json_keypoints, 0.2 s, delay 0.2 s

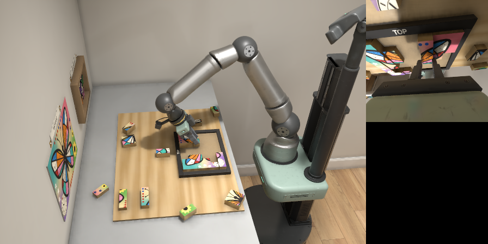R 427 30 54, -53 0 -85, 0 -100 0, 26. Base. Camera 597 1153 1066, -8 -77 -63, -100 10 1
{"arm": {"points": [491.1, 30.2, 155.9, 427.6, 52.9, 54.1, 427.4, 6.9, 54.3]}, "base": [0.0, 0.0, 0.000]}

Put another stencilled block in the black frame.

{"arm": {"points": [491.1, 30.1, 152.0, 427.5, 49.9, 50.2, 427.4, 9.7, 50.4]}, "base": [0.0, 0.1, 0.000]}
